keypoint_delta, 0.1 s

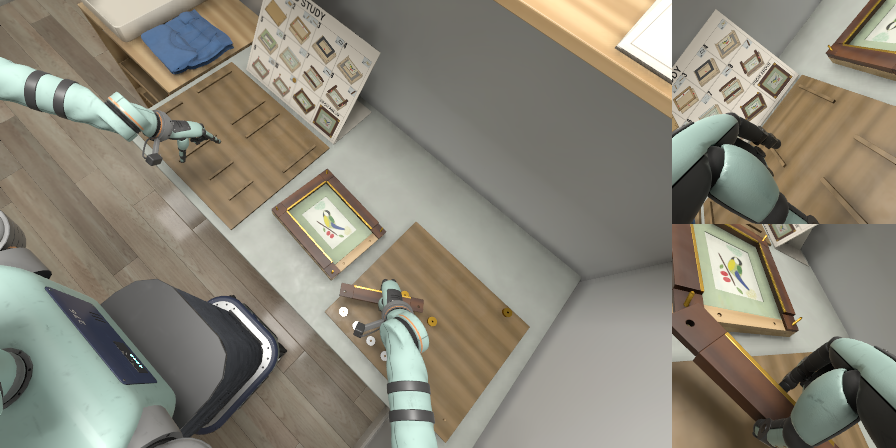R 181 786 106, 0 100 -1, 18 1 98, 16, tips 13 18 104, 12 58 105, 5 37 53. L -284 711 458, 0 100 0, -80 0 -60, 60, tips 13 10 103, 13 -89 104, 5 -36 62. Base. Camera 871, 8 93 35, 100 -8 0

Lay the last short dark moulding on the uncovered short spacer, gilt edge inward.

R484498541508500514491500486t501513497i502487497m500500500 L500500500496500497503500503t501500500i500500500m500500500 B500500500
